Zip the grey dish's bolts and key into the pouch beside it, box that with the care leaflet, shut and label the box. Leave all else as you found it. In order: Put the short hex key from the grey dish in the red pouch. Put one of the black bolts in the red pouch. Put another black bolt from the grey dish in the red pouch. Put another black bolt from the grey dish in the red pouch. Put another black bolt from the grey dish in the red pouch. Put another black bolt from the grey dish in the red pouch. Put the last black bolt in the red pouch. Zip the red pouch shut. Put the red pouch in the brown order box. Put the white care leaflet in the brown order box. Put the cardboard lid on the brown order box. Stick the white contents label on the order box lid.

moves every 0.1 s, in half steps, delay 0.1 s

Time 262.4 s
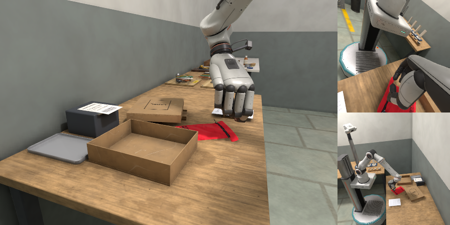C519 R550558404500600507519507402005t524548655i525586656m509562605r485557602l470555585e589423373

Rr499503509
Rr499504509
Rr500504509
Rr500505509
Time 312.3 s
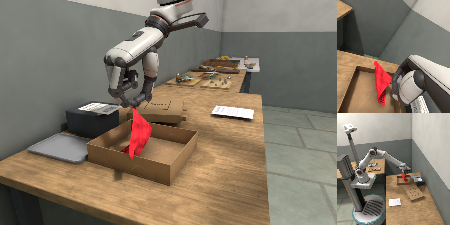C519 R483543377497600498422496437000t521559655i527573657m509564589r487546596l469559572e580421358

R561542512
R561542512
R555538511
R548532510
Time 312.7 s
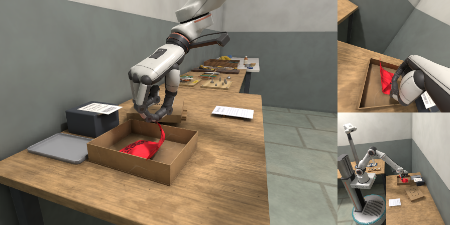C519 R496553379497600498422496437000t521559655i527573657m509564589r487546596l469559572e583420361

R544528510
R539522507500500500500
R535520506
R521512503
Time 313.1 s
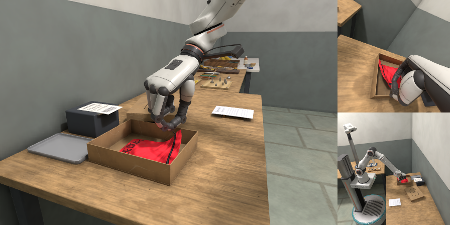C519 R505558381497600498422496437000t521559655i527573657m509564589r487546596l469559572e585420363

R508502502
hold
hold
R490498497
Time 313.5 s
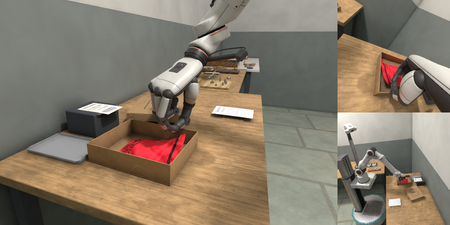C519 R505559381497600498422496437000t521559655i527573657m509564589r487546596l469559572e585420363

R481498498
R485498499
hold
hold
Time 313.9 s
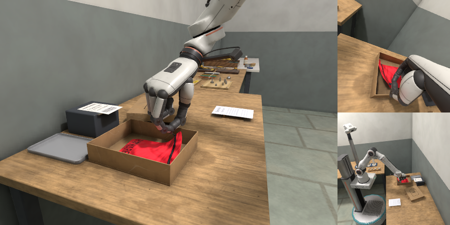C519 R502559381497600498422496437000t521559655i527573657m509564589r487546596l469559572e584422363

R503498499
hold
hold
Rt503495500i499506499m500498517r499508500l501496513
Rt504487500i498513499
